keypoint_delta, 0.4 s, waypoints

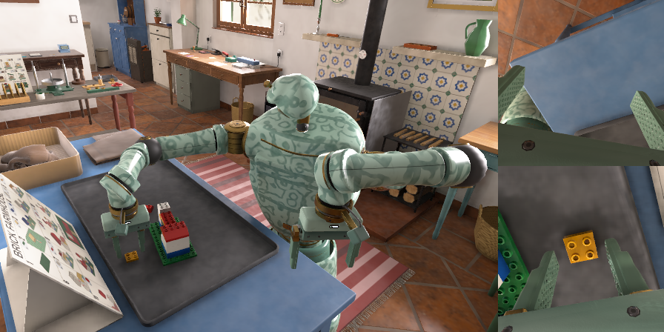R -297 627 692, 0 100 0, -89 0 -46, 49. L 172 481 516, -1 100 -1, -100 -1 -9, 110. Base. Camera 664, 2 46 89, 100 -4 0

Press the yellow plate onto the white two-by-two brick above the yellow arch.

R499515502501501497501500497 L500500500 B500500500
